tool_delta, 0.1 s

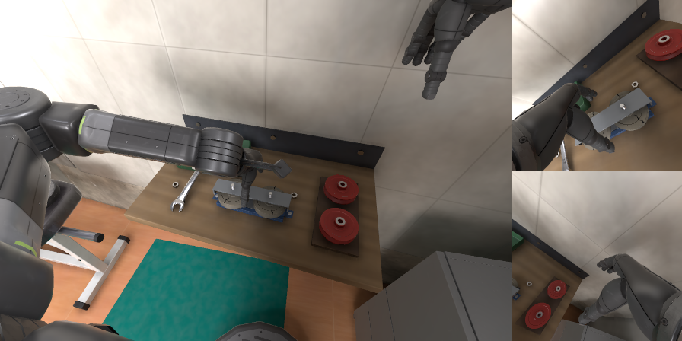R 248 151 342, 0 100 0, 24 0 97, 96, tips 15 -12 123, 21 106 124, 4 106 125, -13 107 122, -28 104 102. L -20 439 362, -1 100 0, -29 0 -96, 96, tips 16 10 123, 23 -106 124, 6 -102 126, -10 -40 66, -21 -39 60. Base. Head 14 46. Camera 1415, -1 73 68, 100 2 0

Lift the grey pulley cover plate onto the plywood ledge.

R500500500 L500500500t500502500i500499499m500496500r500500500l500500500 B500500500
